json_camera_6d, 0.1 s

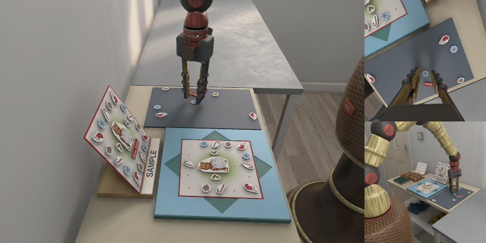R 34 -85 824, 0 79 62, -90 -27 34, 32. Camera 495, 0 -78 -63
{"arm": {"position": [0.034, -0.085, 0.824], "rotation": [-0.431, 0.557, -0.710, -0.902, -0.266, 0.339], "gripper": 0.032}}

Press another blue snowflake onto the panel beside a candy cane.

{"arm": {"position": [0.034, -0.076, 0.831], "rotation": [-0.431, 0.557, -0.709, -0.902, -0.267, 0.339], "gripper": 0.032}}
